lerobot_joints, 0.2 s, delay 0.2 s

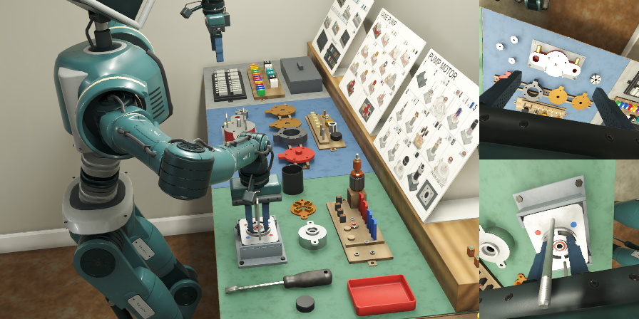R joints 97 70 -117 131 80 -70 -24, 324 -255 64, 1 8 -100, -100 9 0, 24. L joints 0 116 18 120 -59 91 -146, 327 349 302, 0 0 -100, 0 100 0, 110. Torso joints 428. Base. Camera 153 -1460 845, 10 89 -45, 98 -15 -8
{"right_j1.pos": 97.3, "right_j2.pos": 70.4, "right_j3.pos": -116.7, "right_j4.pos": 131.3, "right_j5.pos": 80.3, "right_j6.pos": -69.6, "right_j7.pos": -23.6, "right_grip.pos": 22, "left_j1.pos": -0.2, "left_j2.pos": 116.4, "left_j3.pos": 17.7, "left_j4.pos": 119.9, "left_j5.pos": -58.7, "left_j6.pos": 90.7, "left_j7.pos": -145.7, "left_grip.pos": 100, "t1.pos": 428.3, "forward.pos": 0.0, "left.pos": 0.0, "turn_left.pos": 0.0}

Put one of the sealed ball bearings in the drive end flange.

{"right_j1.pos": 97.8, "right_j2.pos": 70.7, "right_j3.pos": -116.2, "right_j4.pos": 131.6, "right_j5.pos": 81.0, "right_j6.pos": -70.3, "right_j7.pos": -23.7, "right_grip.pos": 33, "left_j1.pos": -0.1, "left_j2.pos": 116.3, "left_j3.pos": 17.7, "left_j4.pos": 119.9, "left_j5.pos": -58.7, "left_j6.pos": 90.8, "left_j7.pos": -145.7, "left_grip.pos": 100, "t1.pos": 428.2, "forward.pos": -0.1, "left.pos": -0.2, "turn_left.pos": 0.0}
